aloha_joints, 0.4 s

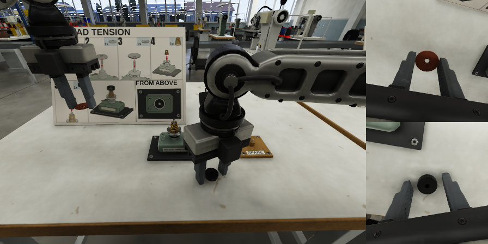R joints 106 17 -90 109 -74 90 -123, 342 -4 14, 0 0 -100, 56 -83 0, 45. L joints 145 57 -124 101 119 -99 49, 396 307 122, 0 0 -100, 21 -98 0, 34. Torso joints 236. Base. Head 11 33. Camera 127 17 279, 82 16 -55, 19 -98 0
[2.524, 1.001, -2.167, 1.760, 2.074, -1.729, 0.859, 0.31, 1.843, 0.303, -1.567, 1.894, -1.296, 1.569, -2.149, 0.41, 0.236, 0.000, 0.000, 0.000, 0.189, 0.584]

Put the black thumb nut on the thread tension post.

[2.524, 1.001, -2.167, 1.760, 2.074, -1.729, 0.859, 0.26, 1.843, 0.303, -1.567, 1.895, -1.296, 1.569, -2.149, 0.15, 0.236, 0.000, 0.000, 0.000, 0.189, 0.584]
